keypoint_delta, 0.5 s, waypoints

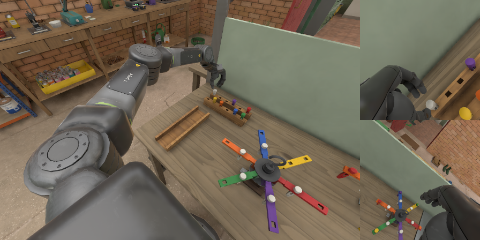R 494 78 10, 0 100 0, 71 0 71, 96, tips 15 -12 123, 21 106 124, 4 106 125, -13 107 122, -28 104 102. L 190 484 670, 0 100 0, -86 0 -50, 26, tips 15 -26 125, 24 -67 125, 6 -68 125, -10 -40 66, -21 -39 59. Base. Head 45 48. Camera 588, -1 76 66, 100 2 0

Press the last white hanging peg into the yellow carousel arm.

R500500500 L500515499t500500500i500501500m500500500r500500500l500500500 B500500500 E499500
